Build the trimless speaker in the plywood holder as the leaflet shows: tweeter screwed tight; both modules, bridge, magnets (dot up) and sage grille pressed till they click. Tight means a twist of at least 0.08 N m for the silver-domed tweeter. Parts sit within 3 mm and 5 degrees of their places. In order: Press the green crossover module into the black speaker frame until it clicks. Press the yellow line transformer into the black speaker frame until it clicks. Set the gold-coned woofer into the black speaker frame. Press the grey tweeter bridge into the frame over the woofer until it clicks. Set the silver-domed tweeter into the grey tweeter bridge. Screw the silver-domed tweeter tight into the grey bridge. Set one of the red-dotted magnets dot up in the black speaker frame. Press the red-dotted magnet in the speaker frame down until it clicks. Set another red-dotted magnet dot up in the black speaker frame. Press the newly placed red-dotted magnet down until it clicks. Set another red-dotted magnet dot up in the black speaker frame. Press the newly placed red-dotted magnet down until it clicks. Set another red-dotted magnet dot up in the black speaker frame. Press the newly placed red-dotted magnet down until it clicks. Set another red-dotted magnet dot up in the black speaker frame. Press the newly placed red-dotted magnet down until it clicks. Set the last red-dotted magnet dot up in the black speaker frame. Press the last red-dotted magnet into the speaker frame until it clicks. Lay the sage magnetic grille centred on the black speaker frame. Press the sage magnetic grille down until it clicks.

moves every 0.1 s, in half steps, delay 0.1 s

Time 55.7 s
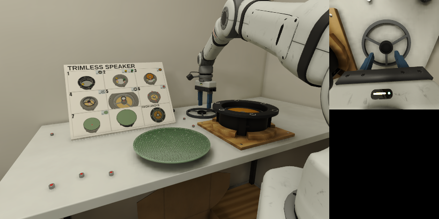C515 R550557468500600500457500590059e553472378

R501510502
R500504500500502500500
hold
hold
hold
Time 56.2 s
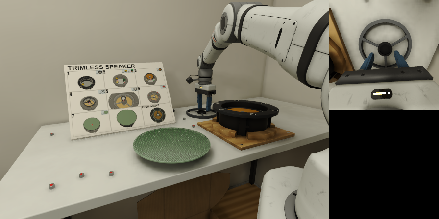C515 R550560468500600500458500591059e552475379

R498498501500492500500
R495500503500484500500
R493516504500480500500
R494530501500482500500
R496530500
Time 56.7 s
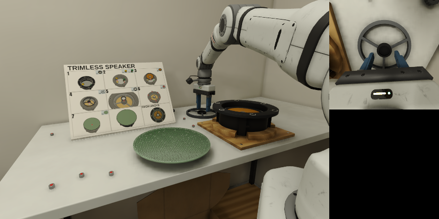C515 R549562469500600500448500586059e552477380

R498518501
hold
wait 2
R500500500500500500460
R500500500500500500460
R500500500500500500460
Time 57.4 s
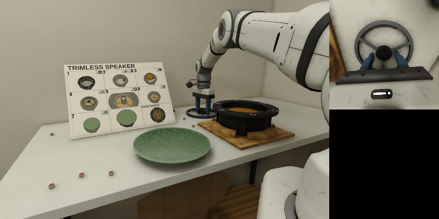C515 R548565469500600500446500584059e552479380

R500500500500500500460
R500500500500500500460
R502500499500500500490
R502500499500500500490
R500500500500500500490
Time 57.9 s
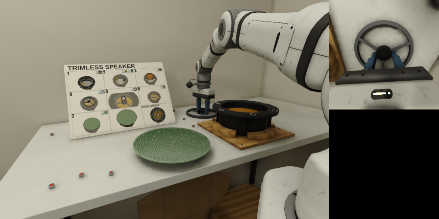C515 R548565469500600500446500584044e552479380

hold
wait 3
R501480497
R500458496
R502430487
R506412477500502500500
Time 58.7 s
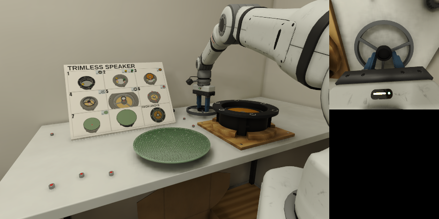C515 R548560468500600500446500584044e552476380

R509392461500506500500
R515384447500508500500
R525394428500514500500
R536416411498520501500
R550450394498528501500
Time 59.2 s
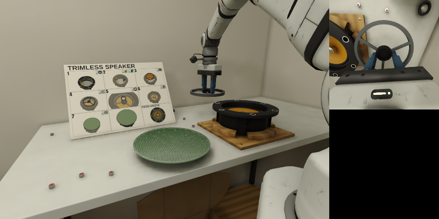C515 R552534455500600501453499588044e554451368

R559482385497532499500
R564506380499534498500
R563516383499534498500
R563518388498534501500
R557520398498530501500
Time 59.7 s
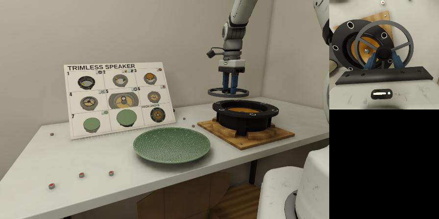C515 R568532426500600501480499598044e560429348

R543528423500522500500
R526534450499514498500
R511530478497508499500
R503520494
hold
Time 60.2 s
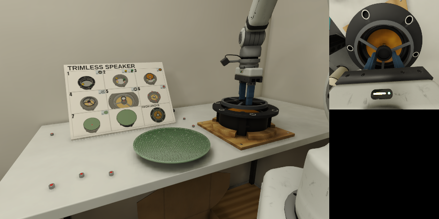C515 R576539412500600500495500600044e564423340

hold
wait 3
R500504500
R500512500
R500522500
R500528500
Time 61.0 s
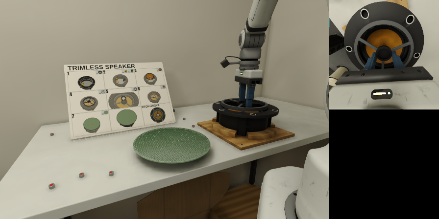C515 R576541412500600500495500600044e565424341

R498522501
R498516501
R498514501
R497518499
R500520500
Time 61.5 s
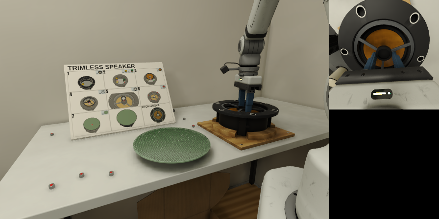C515 R576546412500600500495500600044e565426344

R500520500
R500522500
R500520500
R498508501
R498498501
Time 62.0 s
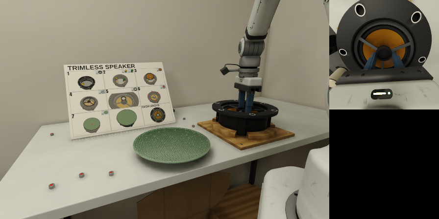C515 R576547412500600500494500600044e565427345

R498494501
hold
hold
R500498500
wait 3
R500500500500500500510
hold
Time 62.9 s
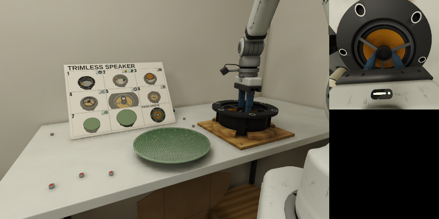C515 R576547412500600500495500600044e565426344

hold
hold
R500492500
R500474500
R496452505
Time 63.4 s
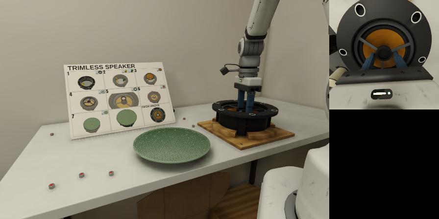C515 R576547412500600500495500600054e565426344

R489432513501504502500
R471428531501510506500
R446448556501516511500
R426476578499518512500
R415506588499518512500
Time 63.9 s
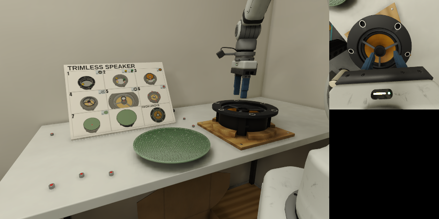C515 R570532418496600501501499600054e562423340

R412522587501516511500
R412532585501514511500
R412536585502514508500
R412538585502514508500
R413536584503514510500
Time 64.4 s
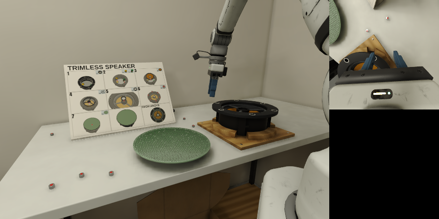C515 R548536440488599502515500599054e555437356

R413536584503514510500
R413538584505512509500
R412538585505512509500
R415538583505514509500
R418538580504514507500
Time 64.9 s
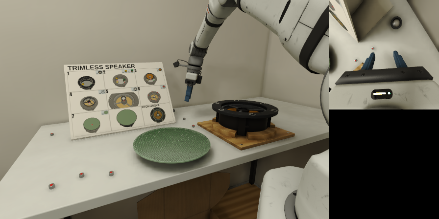C515 R525545461481598505526500597054e546458371

R428540570504510507500
R447542553503508505500
R470538534503506505500
R488526515
R497514506
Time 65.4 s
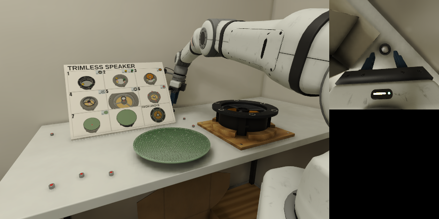C515 R509555476477597508534500594054e538486381

hold
hold
R502500499
hold
hold
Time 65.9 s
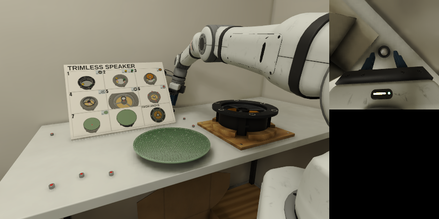C515 R508557477476597509535500594054e538488381

hold
R496516500
R494530501
R494532501
R496520502500498500500
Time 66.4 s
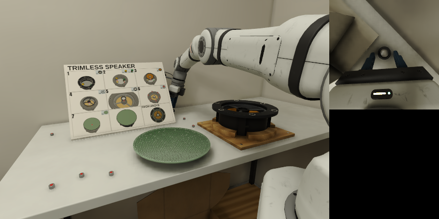C515 R507561477476597509535500594054e538490381

hold
hold
hold
hold
R500500500500500500460
R500500500500500500460
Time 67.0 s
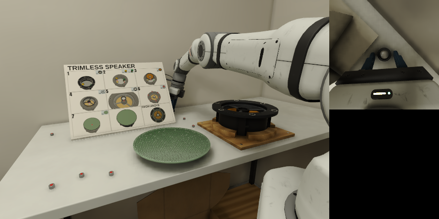C515 R507563477476597509534500594054e538493382

R500500500500500500460
R500500500500500500460
R500500500500500500460
hold
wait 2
R502482499
